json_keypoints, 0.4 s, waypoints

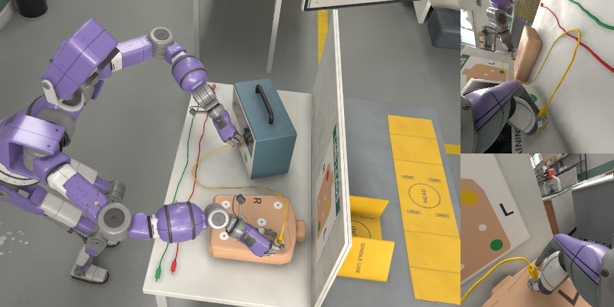R 820 -266 91, 64 46 -61, 58 -81 -1, 16, tips 15 25 124, 15 69 126, 6 43 74, -10 40 66. L 646 153 54, 56 23 -80, -36 93 2, 0, tips 25 -38 122, 16 -59 126, 7 -45 63, -10 -43 56. Base. Camera 705 -997 1353, -5 64 -77, 99 13 5
{"right": {"points": [743.0, -321.4, 164.3, 809.6, -251.2, 91.0, 830.6, -280.7, 90.8], "thumb": [15.0, 24.9, 124.2], "index": [14.9, 69.3, 125.5], "middle": [6.1, 42.9, 73.8], "ring": [-9.7, 40.1, 65.7]}, "left": {"points": [578.3, 125.1, 149.9, 642.0, 162.1, 54.6, 649.2, 143.4, 54.3], "thumb": [25.0, -38.2, 122.5], "index": [15.6, -59.1, 125.7], "middle": [6.8, -44.8, 63.2], "ring": [-10.0, -42.8, 56.1]}, "base": [0.0, 0.0, 0.000]}

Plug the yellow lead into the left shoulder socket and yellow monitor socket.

{"right": {"points": [744.9, -320.5, 163.0, 811.3, -250.4, 89.5, 832.4, -279.9, 89.3], "thumb": [14.8, 25.0, 124.2], "index": [14.7, 68.9, 125.5], "middle": [6.0, 43.2, 74.2], "ring": [-9.8, 40.6, 64.9]}, "left": {"points": [575.8, 120.2, 147.3, 639.4, 159.2, 52.7, 647.0, 140.7, 52.3], "thumb": [21.4, -71.2, 104.6], "index": [24.6, -19.4, 101.9], "middle": [6.7, -44.8, 63.0], "ring": [-10.0, -42.8, 56.0]}, "base": [0.4, 0.3, 0.001]}
